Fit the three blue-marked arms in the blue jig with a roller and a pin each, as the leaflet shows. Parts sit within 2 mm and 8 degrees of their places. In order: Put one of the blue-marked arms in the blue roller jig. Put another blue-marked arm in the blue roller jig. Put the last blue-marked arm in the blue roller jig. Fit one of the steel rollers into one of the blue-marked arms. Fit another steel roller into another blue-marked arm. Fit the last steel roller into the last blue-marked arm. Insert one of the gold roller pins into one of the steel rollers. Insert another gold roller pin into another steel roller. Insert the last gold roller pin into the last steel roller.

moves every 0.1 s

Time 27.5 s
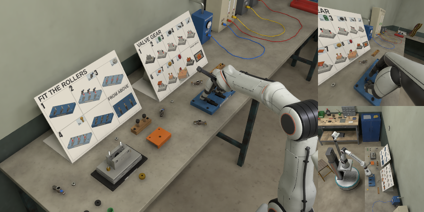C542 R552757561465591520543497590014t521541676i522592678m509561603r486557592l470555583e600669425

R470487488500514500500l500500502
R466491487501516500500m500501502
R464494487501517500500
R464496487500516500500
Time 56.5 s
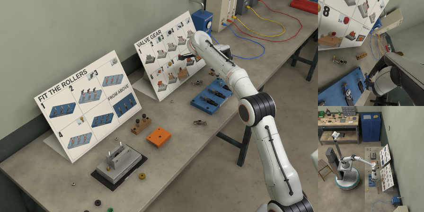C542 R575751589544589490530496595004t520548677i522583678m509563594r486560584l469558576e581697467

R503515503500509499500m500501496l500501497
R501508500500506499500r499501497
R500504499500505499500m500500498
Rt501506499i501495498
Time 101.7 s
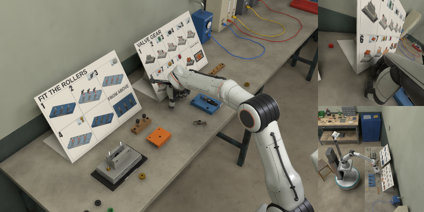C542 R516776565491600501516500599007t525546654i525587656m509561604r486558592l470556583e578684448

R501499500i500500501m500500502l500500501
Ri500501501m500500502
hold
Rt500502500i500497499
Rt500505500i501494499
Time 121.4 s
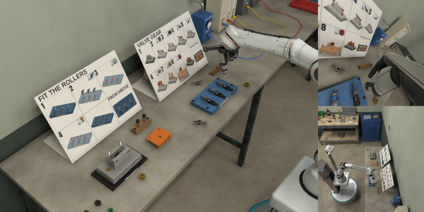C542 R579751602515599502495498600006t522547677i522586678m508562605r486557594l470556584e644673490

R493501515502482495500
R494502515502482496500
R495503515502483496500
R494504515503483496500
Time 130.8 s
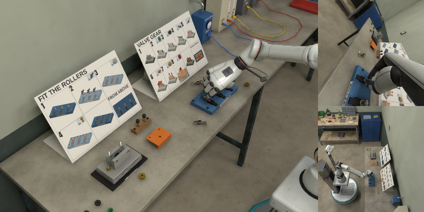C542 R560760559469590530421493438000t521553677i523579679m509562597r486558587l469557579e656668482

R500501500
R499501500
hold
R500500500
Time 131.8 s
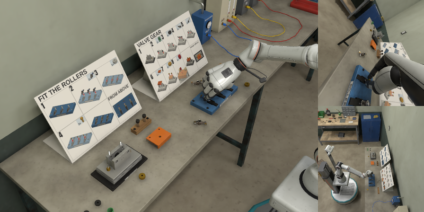C542 R560761559469590530421493438000t521553677i523579679m509562597r486558587l469557579e656668483

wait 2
R501501500
R501502500
R501502500
R501501499
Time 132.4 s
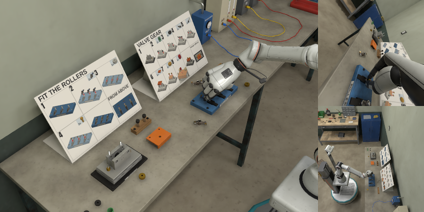C542 R560762560469590530422493438000t521553677i523579679m509562597r486558587l469557579e656668483

R501501499
hold
hold
hold
Rt500502499i500498499
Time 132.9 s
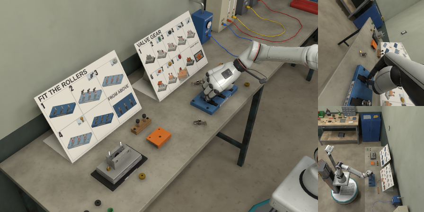C542 R560762559469590530421493438000t521553677i523579679m509562597r486558587l469557579e656668483

R501500500t501500500i500499500
Rt500499500i500501500
Rt500498500i500502500
Rt500498500i500502500
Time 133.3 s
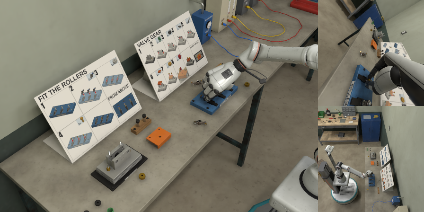C542 R560762559469590530421493438000t521551677i523581679m509562597r486558587l469557579e656668483

Rt500497500i500503500
R500497499t500496500i499506500m500500503r500500503l500499502
R500493500500501500500m500499505l500500502
R501487501500506500500m500499505r500498504l500500502
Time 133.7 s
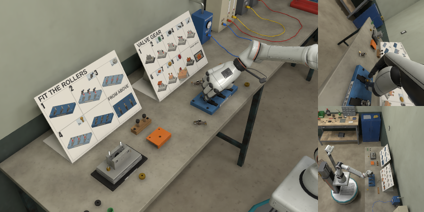C542 R560761560469590531420493440006t521547677i522586678m509562601r486558589l469557580e656668483

R501484504501512500500i500501500m500500503r500500503l501500502
R504483514501515500500m499500503r500500503l501500502
R506483527500517500500r500500503l501500502
R508486536500518500500r500500502l500499502
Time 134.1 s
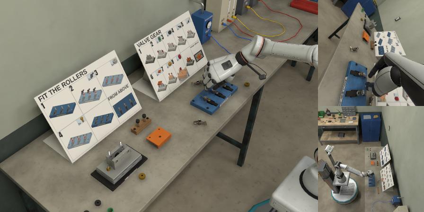C542 R562753569478590537408494461006t521547677i522587678m509561605r486557593l469557583e659667479

R509490540501518500500
R510494542501518500500l501499501
R510496542501517500500l501500501
R510497543502517500500
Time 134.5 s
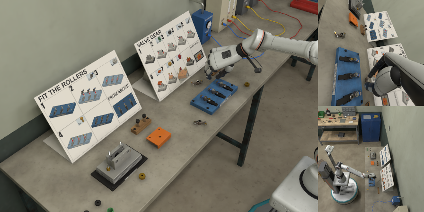C542 R567751588489591541401494487006t521547677i522587678m508561605r486557594l470556584e657668483

R510499543502518500500
R510501542502518500500
R510502543502518500500
R510504544501518499500
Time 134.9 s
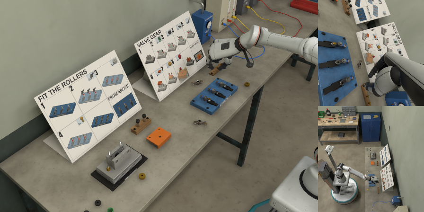C542 R572752607501591542401495515006t521547677i522587678m508561605r486557594l470556585e654670490

R510507542501517499500
R509510542502518500500
R509513540502517500500
R507516533502516499500
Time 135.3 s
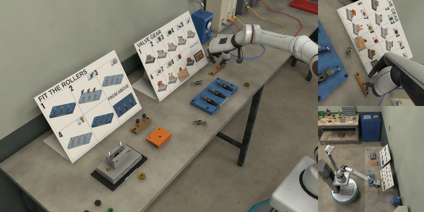C542 R577758625513591539408496540006t521547677i522587678m508561605r486557594l470556585e649675501

R505517523502514499500
R502514512502511500500
R501509505502508500500
R500506501502506499500
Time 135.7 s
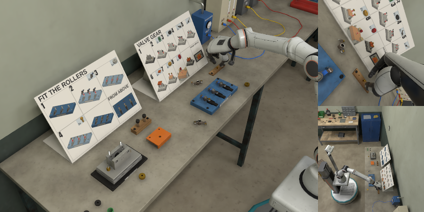C542 R578763630519591537416495554006t521547677i522587678m508561605r486557594l470556585e645678505

R500504500
R501501499501501500500
R501499499
hold
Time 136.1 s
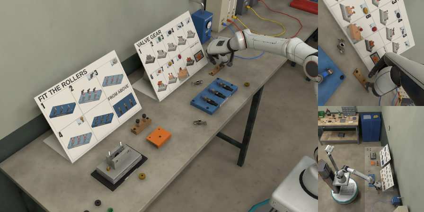C542 R578764630520591538417495556006t521547677i522587678m508561605r486557594l470556585e645678505

hold
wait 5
R501503500t500502499i500497499
R501507500t500504499i500495499m500500497r500500497l500500497
R501509499t500502500i500498500m500501500r500500499l501500500
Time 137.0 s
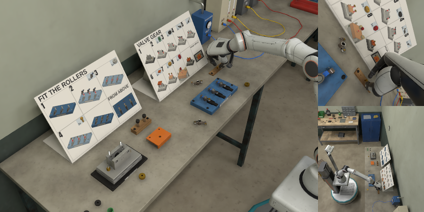C542 R578766630520591538417495555002t522549676i523583678m509561603r486557592l470556583e645679505

R501507499t500502500i500498500m500500498r500500498l501500498
R500505499t500502500i500498500m500500497r500501497l501500498
R500503499t500499500i500501500m500500502r500500502l500500501
hold
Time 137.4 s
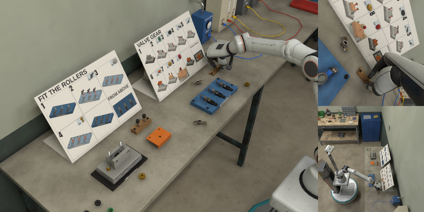C542 R578769630520590538417495555001t522550676i523583678m509562603r486557592l470556583e644679506

Rr500500503
R501499500
hold
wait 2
Rt500504500i500496500
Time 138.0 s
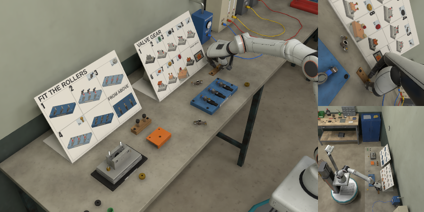C542 R578769630520590538417495555003t521549676i523584678m509562605r486557594l470556584e644679506

hold
Ri500495500
Rt500504500i500495500
Rt500499500i500499500
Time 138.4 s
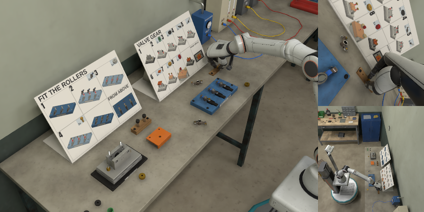C542 R578769630520590538417495555000t521552677i523580679m509562605r486557594l470556584e644679506

Rt500503499i500497498m500500497r500500498l500500498
Ri501497498m500500495r500500496l500500496
Rt501505499i501495499r500500496
Rm500500495r500500496l501501497
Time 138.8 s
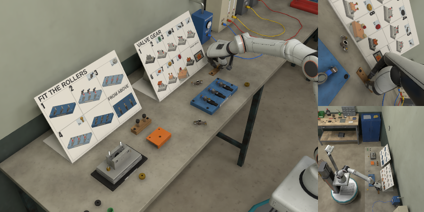C542 R578769630520590538417495555000t521552676i523579678m509562601r486557590l469556581e644679506

R500497499r500501497l501501498
R500496499m500500497r500501497l501501498
R501494499
R501492498500497500500
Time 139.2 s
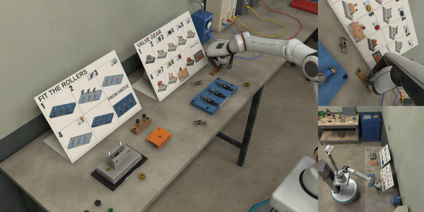C542 R578767630519590538417495555000t522552677i523579679m509562597r486558587l470557578e644679505

R502489497500491500500
R502485493500486500500
R501480486500484500500
R500478478500482501500
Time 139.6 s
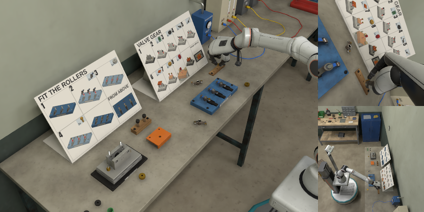C542 R577760626511590542407495536000t522552677i523579679m509562597r486558587l470557578e648677503

R499480472500482501500
R499485468499482501500
R498489465498482501500
R499492465498482501500
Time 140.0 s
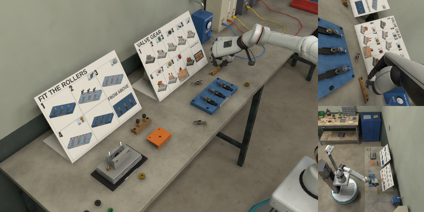C542 R576754612499590544401494509000t522552677i523579679m509562597r486558587l470557578e653672496

R499494463499482501500
R499496463499482500500
R499497463498482500500
R499499464497482500500
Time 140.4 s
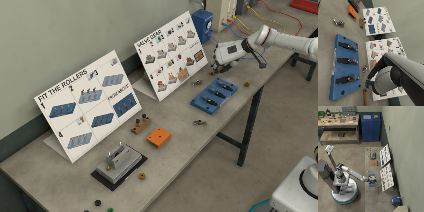C542 R574752596486589542402493482000t522552677i523579679m509562597r486558587l470557578e656670489

R499501465498482500500
R498503464498482500500
R498506464497482500500
R498508468498483500500
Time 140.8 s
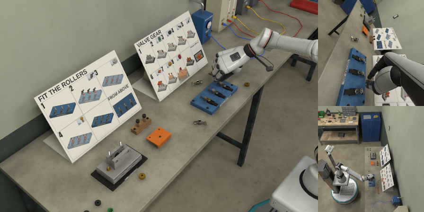C542 R572754580475590537411493456000t522552677i523579679m509562597r486558587l470557578e658669486

R499509475498485500500
R500510482498488500500
R501510489498490500500
R501507495498492500500
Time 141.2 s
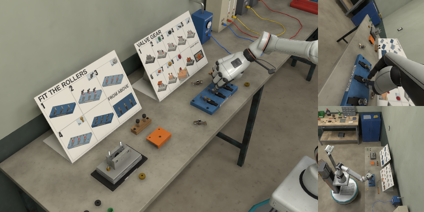C542 R571758573468590531420492441000t522552677i523579679m509562597r486558587l470557578e657669487

R501504499498495499500
hold
R500501499500499500500
hold
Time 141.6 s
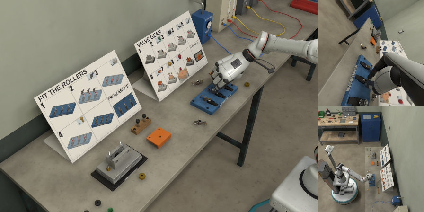C542 R571759573468590529422492438000t522552677i523579679m509562597r486558587l470557578e656670490

hold
R501499500
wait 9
R501500499499500501500
R501500499499500502500
R501501499
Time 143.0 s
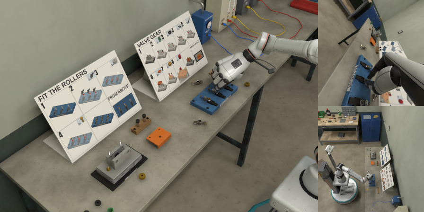C542 R571759573467590528422490438000t522552677i523579679m509562597r486558587l470557578e656670490

R501501499500500501500
R500501499
R500501500
R499501500
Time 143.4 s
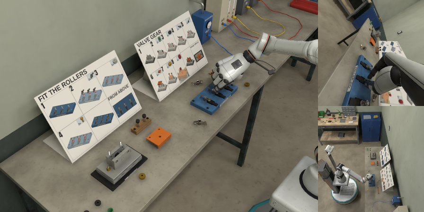C542 R571760573466590528422490438000t522552677i523579679m509562597r486558587l470557578e656670490

R499501500
hold
R501500499
R501500499
hold
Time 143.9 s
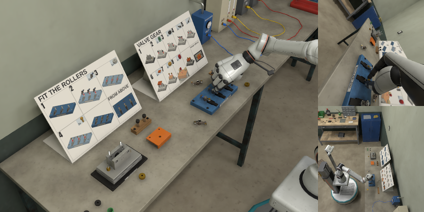C542 R571761573466590528422490439000t522552677i523579679m509562597r486558587l470557578e656670490

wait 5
R501501500
R501502500
R501503499
R501502499
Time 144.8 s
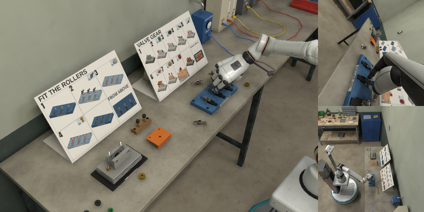C542 R571762573466590528422490439000t522552677i523579679m509562597r486558587l470557578e656670491

hold
hold
R500500500t500503499i500497499
R500501500t500501500i500499500
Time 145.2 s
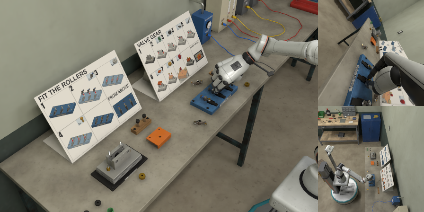C542 R571762573466590528422490439000t522552677i523579679m509562597r486558587l470557578e656670491

Rt500499500i500501500
R501499499t500499500i500501500
Rt500498500i500502500
Rt500497500i500503500
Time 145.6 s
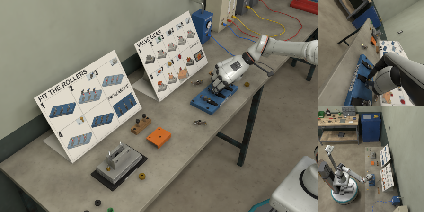C542 R571762573466590528422490438000t521550677i523580679m509562597r486558587l470557578e656670491

R501497499t500495500i499507500m500500501r500500501l500500501
R501493500500501500500m500500503r500500503l500499502
R500488501500506500500t500498500i499504500m500499505
R500485504500512500500m500499505r500500503l500500502
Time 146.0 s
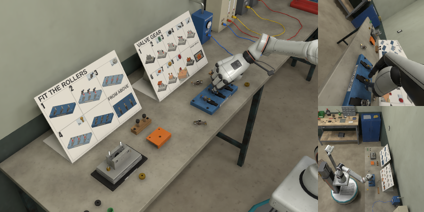C542 R571760574467590529420490442007t521546677i522586679m509562601r486558589l470556580e656670489

R502483513500516500500m500500503r500500503l500500502
R505483524501517499500m500501503l500500502
R506487532501518499500r500500503l500500502
R506491536501518500500l501500502
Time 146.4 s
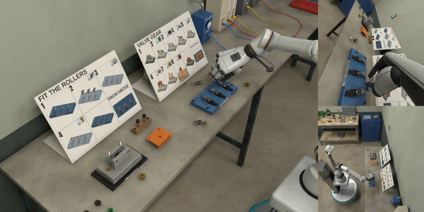C542 R573754584477590536407491464007t521546677i522587679m509562605r486557592l469556582e658669486

R506494538501518500500m500500501
R506495538502518499500l501499501
R506498538502518499500l500499501
R506499538502518499500
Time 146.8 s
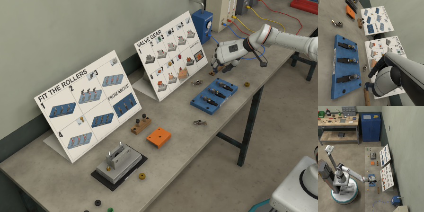C542 R576752601489591541401492490007t521546677i522587679m509562606r486557594l470556584e656670491

R506501537502518499500
R506502537502518500500
R506504538502518500500
R506505538502518499500
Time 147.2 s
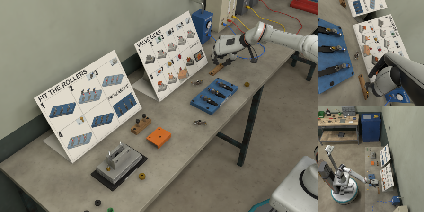C542 R579754618501591542402493518007t521546677i522587679m509562606r486557594l470555584e653673497

R506508537502518499500
R506512535502517499500
R504515529501516499500
R503516522501514499500
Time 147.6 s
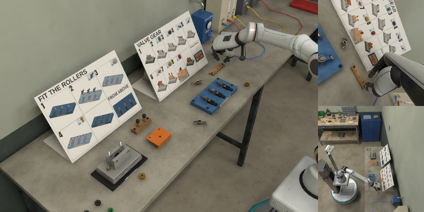C542 R582759633513591539410495543007t521546677i522587679m509562606r486557594l470555584e648678506

R501513512502511499500
R500508505502509499500
R500505501502506499500
R500503500
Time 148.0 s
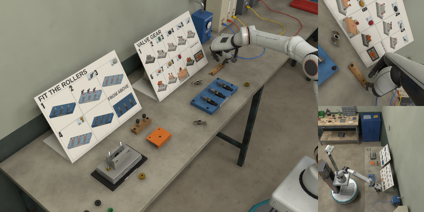C542 R583764637520591537417496555007t521546677i522587679m509562606r486557594l470555584e646680508

R500501500501501500500
hold
hold
R501499499
hold
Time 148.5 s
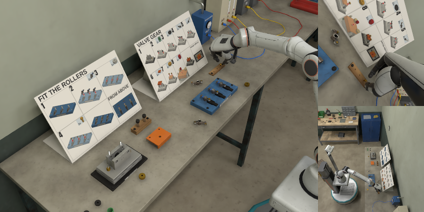C542 R583764637520590538417495556007t521546677i522587679m509562606r486557594l470555584e646680508

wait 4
R501503499t500502499i500497499
R501507499t500504499i500495499m500500497r499500497l501501498
R501508500t500501500i500498500m500500499r499500500l501500500
R500507500t500502500i500497500m500500498r500500498l500500498
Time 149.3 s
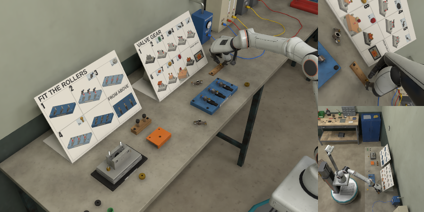C542 R583767637520590538417495556003t521549676i522583678m509562604r486557592l470556583e645680509

R500505499t500502500i500498499m500500496r500500497l500500497
R500503499t500501500i500501500m500500502r500500501l500500501
Rm500500503
Rm500500503
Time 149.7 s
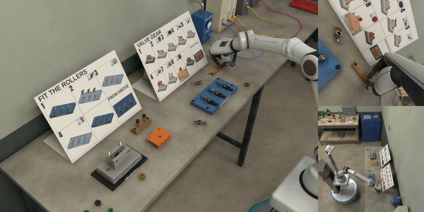C542 R583769637520590538417495556002t521550676i522583678m509562605r486557593l470555584e645681509

R501499499m500500501
Rt500499500
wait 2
Rt500504500i500495500
hold
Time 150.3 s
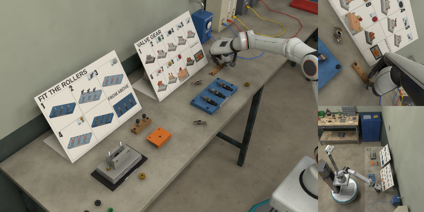C542 R583769637520590538417495556002t521549676i522583678m509562606r486557594l469555584e645681509

Ri501495500
Rt500504500i500497500
Rt500502500i500496499m500500499r500500499l501500499
Rt500502499m500500496r500500496l501501497
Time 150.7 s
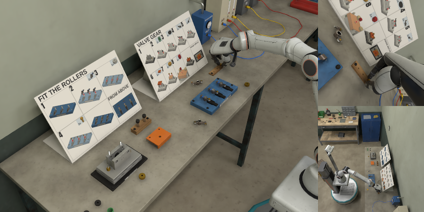C542 R583769637520590538417495556000t521552677i523580679m509562605r486557594l470555584e645681509

Rt501504499i501494498m500499495l501500496
R501498499m500500495r500500496l500500496
R501496499m500500496r500501496l500501497
R501494499
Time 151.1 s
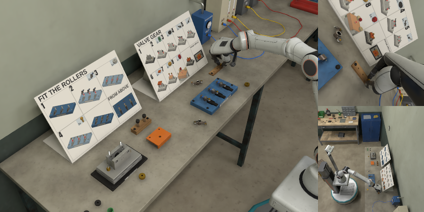C542 R583768637520590538417495556000t522552677i523579678m509562599r486557588l470556580e645681509

R501491499500497500500
R501488497500491500500t500504499m500500498r500501499l501500499
R502484493500486500500
R502481487500484500500
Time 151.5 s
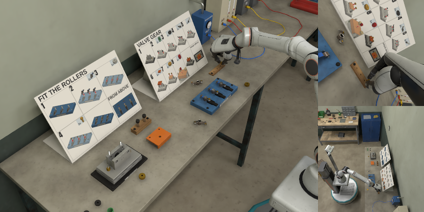C542 R583764635516590540411495545000t522552677i523579678m509562597r486559587l470557578e647679508

R502480480500482501500
R502482475500482502500
R503486472499482501500
R502489470499482501500
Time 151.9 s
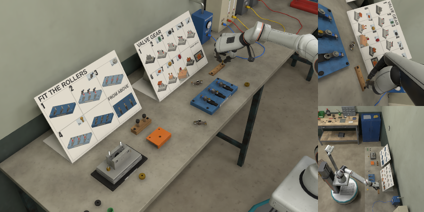C542 R583756626503590544402494519000t522552677i523579678m509562597r486559587l470557578e652675502

R502492470498482501500
R503494469498482500500
R502496469498482500500
R502497468498482500500
